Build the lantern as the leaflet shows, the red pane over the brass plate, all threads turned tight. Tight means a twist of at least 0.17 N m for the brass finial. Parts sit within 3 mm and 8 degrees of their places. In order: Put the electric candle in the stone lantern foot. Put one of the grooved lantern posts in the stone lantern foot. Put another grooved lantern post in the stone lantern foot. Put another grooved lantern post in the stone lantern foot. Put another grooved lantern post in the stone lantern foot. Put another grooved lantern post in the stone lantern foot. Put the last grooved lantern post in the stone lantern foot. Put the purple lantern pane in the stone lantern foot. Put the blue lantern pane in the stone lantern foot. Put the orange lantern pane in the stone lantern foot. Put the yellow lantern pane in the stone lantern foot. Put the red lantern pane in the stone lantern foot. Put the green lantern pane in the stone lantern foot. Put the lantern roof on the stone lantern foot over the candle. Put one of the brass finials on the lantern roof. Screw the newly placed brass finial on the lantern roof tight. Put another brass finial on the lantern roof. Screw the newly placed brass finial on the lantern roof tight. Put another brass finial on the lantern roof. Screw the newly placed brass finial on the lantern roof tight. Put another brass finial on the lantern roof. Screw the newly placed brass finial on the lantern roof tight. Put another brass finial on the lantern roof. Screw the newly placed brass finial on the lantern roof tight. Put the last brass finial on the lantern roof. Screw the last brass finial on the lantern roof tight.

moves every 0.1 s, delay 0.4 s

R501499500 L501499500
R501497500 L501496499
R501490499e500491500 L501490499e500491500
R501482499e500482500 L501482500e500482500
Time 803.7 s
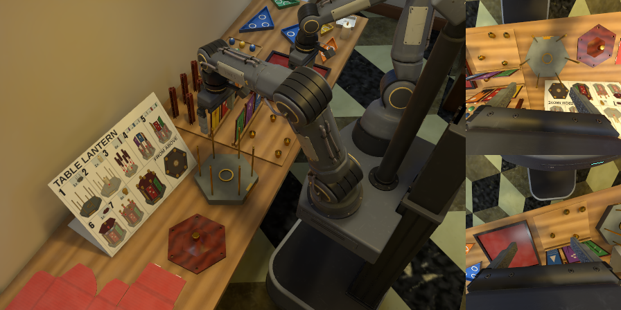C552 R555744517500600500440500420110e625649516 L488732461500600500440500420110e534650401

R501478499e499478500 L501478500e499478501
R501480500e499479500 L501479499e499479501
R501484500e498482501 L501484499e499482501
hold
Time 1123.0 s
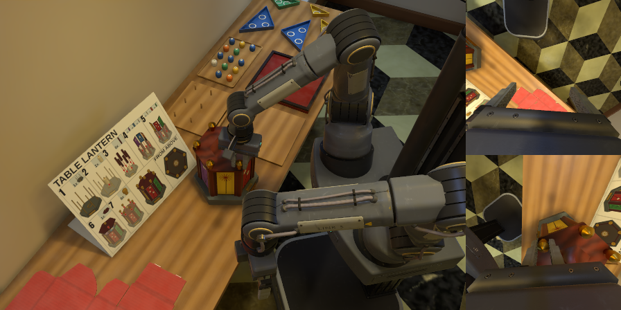C552 R504752433500600500404500527023e563641436 L512722341500600500520500402110e587640337

R502500501500512500500
hold
hold
R502500501500515499500
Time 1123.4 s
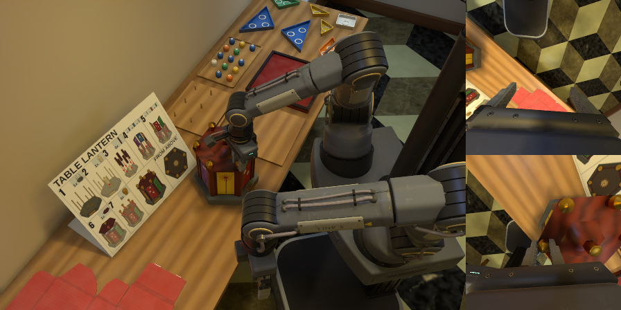C552 R504752433500600500449500586023e566645424 L512722341500600500520500402110e587640337

R502500501500528499500
R501500500500525500500
R501500500500516500500
R501500500500508500500
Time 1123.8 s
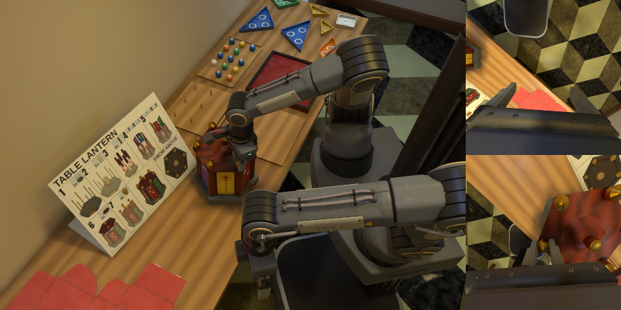C552 R504752433500600500460500592023e567646423 L512722341500600500520500402110e587640337

hold
hold
R501500500500501500510
hold
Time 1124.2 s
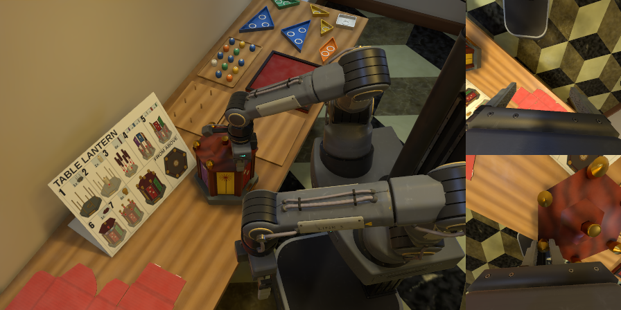C552 R504752433500600500489500599023e567649418 L512722341500600500520500402110e587640337

hold
hold
hold
hold
R501498501
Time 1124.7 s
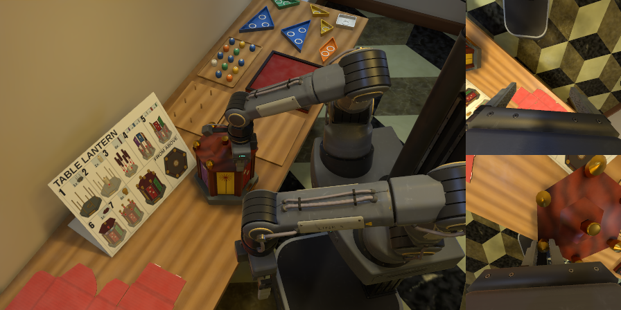C552 R504752433500600500491500600023e568650417 L512722341500600500520500402110e587640337

R501489501
R501478501500500500537e511497500
R501465501e517500494
R501456501e519500495
R501453501e517503494
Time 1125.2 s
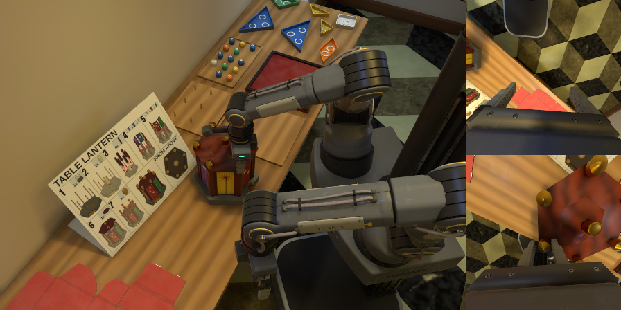C552 R504752433500600500492500600033e568650417 L512722341500600500520500402110e587640337

R501454501e514501497
R500463501e509498501
R500474501e505497504
R501487501e502498502
